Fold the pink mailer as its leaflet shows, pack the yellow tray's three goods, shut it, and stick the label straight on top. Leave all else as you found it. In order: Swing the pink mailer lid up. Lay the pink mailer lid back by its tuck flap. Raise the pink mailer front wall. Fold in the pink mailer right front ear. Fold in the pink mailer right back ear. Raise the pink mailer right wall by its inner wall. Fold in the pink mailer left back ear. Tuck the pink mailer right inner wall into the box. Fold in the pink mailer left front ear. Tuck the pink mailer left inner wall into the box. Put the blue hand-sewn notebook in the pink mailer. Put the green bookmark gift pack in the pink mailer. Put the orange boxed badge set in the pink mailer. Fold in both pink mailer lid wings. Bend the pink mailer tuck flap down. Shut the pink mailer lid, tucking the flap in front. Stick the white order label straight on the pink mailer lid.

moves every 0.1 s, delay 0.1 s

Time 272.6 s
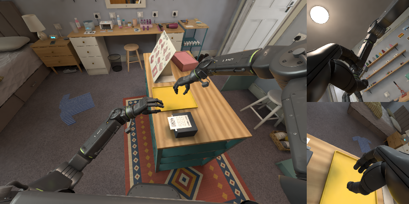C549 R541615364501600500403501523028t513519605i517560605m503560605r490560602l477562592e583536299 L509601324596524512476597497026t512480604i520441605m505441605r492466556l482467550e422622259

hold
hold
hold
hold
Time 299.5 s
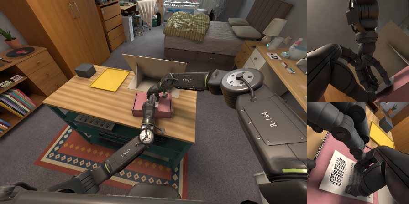C549 R501631368499600501408499540036t512512605i517562605m503561605r490560602l477562592e566557311 L501621352506541591497591459064t516504601i520428605m505428605r492467555l482467550e438628257

Rt499505500i500499500m500503502 Lt498494502
Rt499506500 Lt499498501
Rt499507500i500498500
Rt499508500i500499500
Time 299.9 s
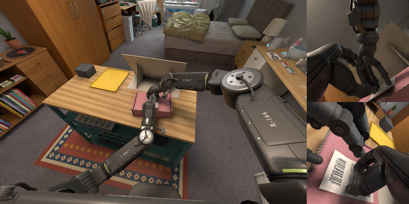C549 R501631368499600501408499540035t513513605i517560606m503561605r490560602l477562592e566557311 L501621351506541591498591459053t512494605i520428605m505428605r492467555l482467550e438629257

Rt499509499m500502501 L502503503
Rt499510499 L502504505
Rt499510498m499501501 L502504505
Rt499511498 L502504505
Rm499500501
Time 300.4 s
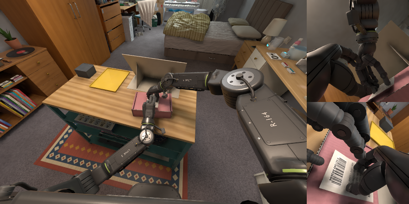C549 R501631368499600501408499540031t512517605i517560606m503561605r490560602l477562592e566557311 L501621352506541591498591459053t512494605i520428605m505428605r492467555l482467550e438628258

Rt500508499
Rt500504499
Rt501501500i501502500
Rt501500500 L498502502t500499500i500503500m500503500
Rt501498500 L482501502499501501500t500493500i500508500m500508500
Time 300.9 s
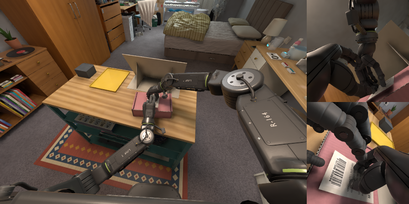C549 R501632368498600501408498540022t512525603i517558605m503560605r490560602l477562592e566558311 L501621352506541591498591459053t512494605i520428605m505428605r492467555l482467550e439628258

Rt501497501i500502500m500501502 L465500503497501501500t500489500i500512500m500512500
Rt501495501 L458501506492503501500t500489500i500512500m500512500
Rt501495501 L461503510487505502500t500490500i500505500m500507500
Rt501494501m500502502 L470505513483506502500t500496500i500505500m500505500e461486504
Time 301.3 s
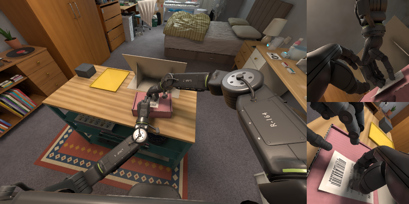C549 R501632368498600501408498540023t512524604i518561605m503559605r490560602l477562592e566558311 L492621352507544590496590456033t512485605i520439605m505439605r492467555l482467550e431627256

R503507503t501493501i500499500 L477506514481507503500t500496500i500504500m500503500
R504503505t501493501 L481506515480507503500t500496499i500503499m500503499
R506497508t500493501m500503502 L483508514480507503500t501484496i499508498m500508497r500499498l500500499
R507491510 L487512511484506502500t500497499i500502500m500501500r500499500l500500501
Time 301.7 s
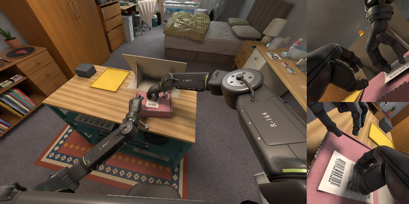C549 R501631368498600501408498540027t513520604i518560605m504559605r490560602l477562592e566558311 L483623356511560579490580440022t513479605i520444605m505444605r492467555l482467550e420622260

R507486511t499500500 L492517508489504502500t501490497i499505499m500504499r500500499l500500499
R506483511t499502500m500499499 L496519504t500506502i501497501m500496502r500500501l500500501
R505486509t500503500 L499520501
R504501503t500502500m500498498 L500515501i501496501m500497501
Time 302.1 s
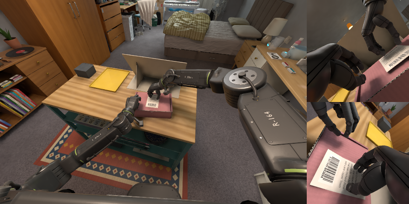C549 R503627370499600500408498540032t513516605i518560605m504562607r490560602l477562592e566556310 L480627358514571569485570430009t513470603i519449604m505448604r492466555l482467549e414618263

R502516495m500499499
R501525488
R500524485 Lt499504500
R499518479 L501504502t499505501
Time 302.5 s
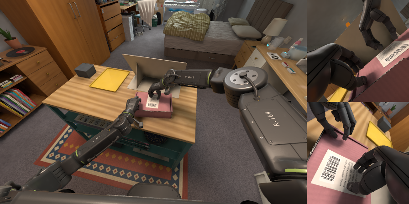C549 R504629369499600501408499540029t513518605i518560605m504560605r490560602l477562592e567556310 L479630358514572568485570430015t513473604i520445605m505445605r492466555l482467550e415619262

R498510473 Lt499506501
R498509467 Lt499507501
R497509467t505498500
R492508478t506497501 Lt499508502
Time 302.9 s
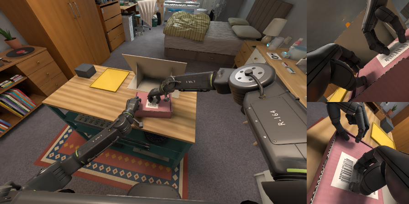C549 R503632361499600501409498540026t508521604i518560605m503559605r490560602l477562592e570552310 L479630358514572568485570430015t513473604i520445605m505445605r492466555l482467550e415619263

R487508492t507497501m500501501 Lt499509502
R487507509t506497501
R491507521t507499501 Lt500510502
R496507530t507503501m500502501 Lt500511502
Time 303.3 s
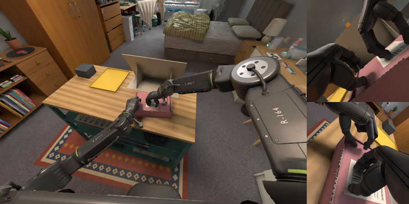C549 R500632357499600501408499540032t510514604i518560605m503559605r490560602l477562592e568549310 L479630358514572568485570430016t512473604i520445605m505445605r492466555l482467550e415619263

R500507534t504507500m500503501
R502507536t499510499 Lt500512502
R503508537t498510499m499503501 Lt499513502
R504508538t496510499m499504501
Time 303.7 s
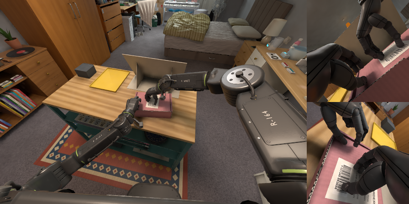C549 R499632366499600500408500540033t521513605i518560605m504559605r490560602l477562592e565556311 L479630358514572568485570430016t513474604i520445605m505445605r492466555l482467550e415619263

R504507536t495505500 Lt499514502
R503508527t494503500
Rt492501500m500504502
R502509510t491500500 Lt499515501
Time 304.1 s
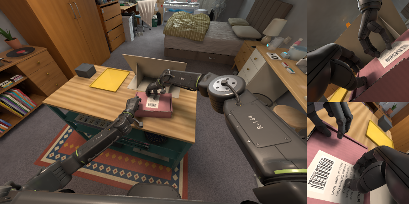C549 R499631375499600500408499540025t519522604i518560605m503560605r490560602l477562592e557564311 L480630358514572568485570430017t513474604i520445605m505445605r492466555l482467550e415619263

Rt492499500
Rt491499500 Lt499516501
Rt492498500
R504497504t492491500i500506500m499510502r500505500l500505500 L500495502t499522501i500494500m500494500
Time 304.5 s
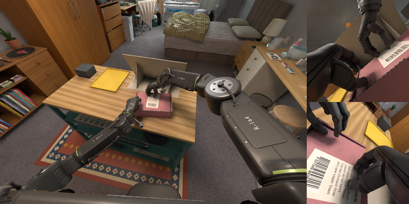C549 R499631377498600500408498540024t514522604i518559605m504559605r490560602l477562592e556565311 L480630359514571569485570430018t513475604i520445605m505445605r492466555l482467550e415619263

R508477503t492483500i500513500m499518501r500511500l500510500 L498478500499500500500t499530499i500488500m500488500
R518462496500502500500t496476499i500516500m499523500r500514500l500515499 L490465496498501500500t499531498e473480505
R532457484500503500500t503484500i500513500m500515499r500514500l500512498 L480459488497503501500t499524497m500493500e459470503
R544464472500505500500t506492500m501504499 L470461482495505502500t500498500m500497500
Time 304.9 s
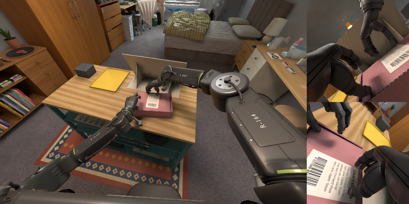C549 R501626376499600500409499541052t507508604i518571605m503575606r490570602l476573592e560559310 L478625357514572568485569429051t512499604i520435605m505435605r492466555l482467550e412616263

R553472465499505500500m501498500 L463468478493507502500t500486502
R557478463498506500500l500502499 L459474477492508502500t501483502
R558481463498506500500m500498500 L457477476491508502500
R558482462498506500500 L463481480492506502500
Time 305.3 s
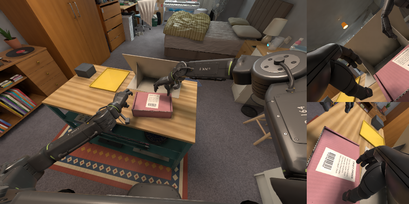C549 R517615366499600501411499546066t512500604i518578605m504579605r490579602l477577591e580542306 L467613351517577562479564426049t512494605i520433605m505432605r492466555l482467550e396603263

R558482462498506500500 L477488487
R548486469 L490495494497502501500
R531492481498503500500
R515498492
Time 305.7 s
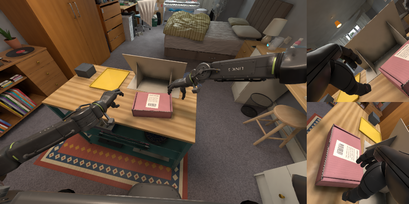C549 R534609354499600501414499552065t512500604i518578605m503578605r490579602l477577591e597531295 L458608345519581556474559424044t513490605i520433605m505432605r492466555l482467550e384589259

hold
hold
hold
hold
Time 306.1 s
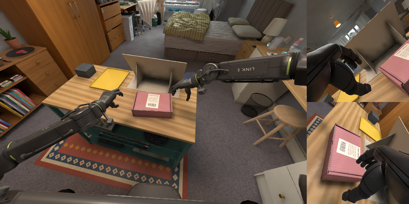C549 R538608351500600500415500553065t512500604i518578605m503578605r490579602l477577591e600530292 L457608345519581556474559423044t513490605i520433605m505432605r492466555l482467550e384588258

R502502502 L502502502
R503502502
R504502502
hold
hold
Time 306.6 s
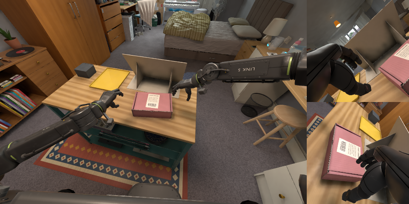C549 R538608351500600500415500553065t512500604i518578605m503578605r490579602l477577591e600530292 L458608345519581556474559423044t513490605i520433605m505432605r492466555l482467550e384589258

hold
hold
hold
hold
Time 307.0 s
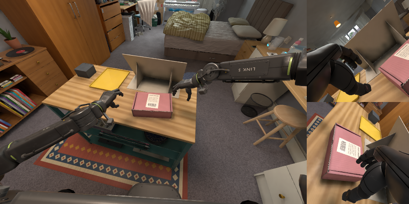C549 R538608351500600500415500553065t512500604i518578605m503578605r490579602l477577591e600530292 L458608345519581556474559423044t513490605i520433605m505432605r492466555l482467550e384589258

hold
hold
hold
hold
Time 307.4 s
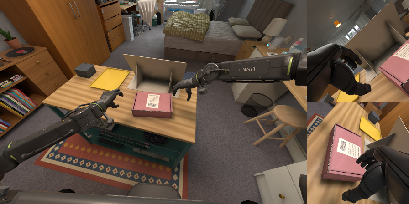C549 R538608351500600500415500553065t512500604i518578605m503578605r490579602l477577591e600530292 L458608345519581556474559423044t513490605i520433605m505432605r492466555l482467550e384589258

done
